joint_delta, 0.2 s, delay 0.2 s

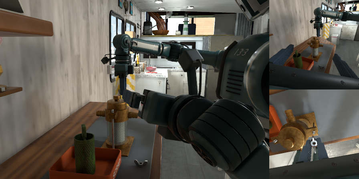R joints 98 30 -86 82 -84 99 46, 520 -143 1134, -1 -1 -100, 11 -99 1, 17. L joints -11 31 46 136 -64 77 -52, 323 258 1208, 52 -85 -7, -83 -49 -26, 110. Torso joints 484. Base. Camera 258 666 1316, 25 -95 -20, -97 -25 0

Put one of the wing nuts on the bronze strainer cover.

R494496497489494494492484 L500500499500500500500500
